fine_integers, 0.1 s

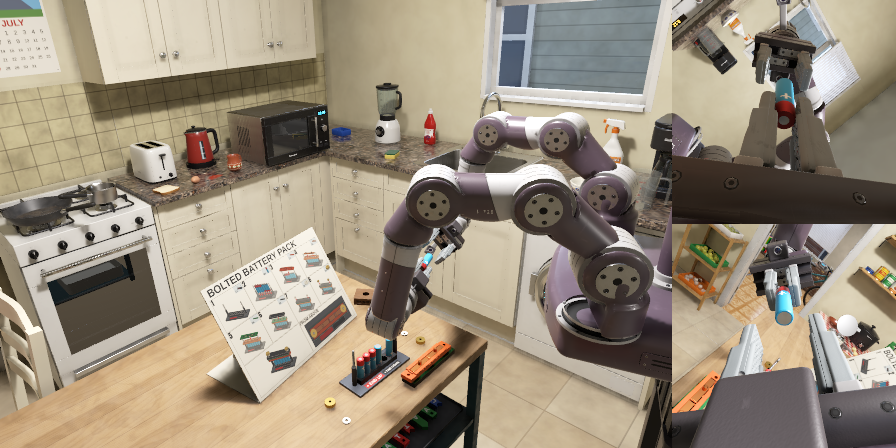R 419 -45 290, 1 100 0, 69 -1 72, 43. L 418 50 291, 0 -100 0, 69 0 72, 17. Base. Camera 120 986 831, 44 -80 -40, -88 -46 -5
41931,-4530,28972,-7212,-17692,-17784,4259,41842,5033,29075,14850,5997,-5973,1693,0,0,0

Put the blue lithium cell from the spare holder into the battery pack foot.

41888,-3954,28984,-7216,-17692,-17783,3759,41857,5030,29076,14846,5992,-5972,1100,-6,8,0
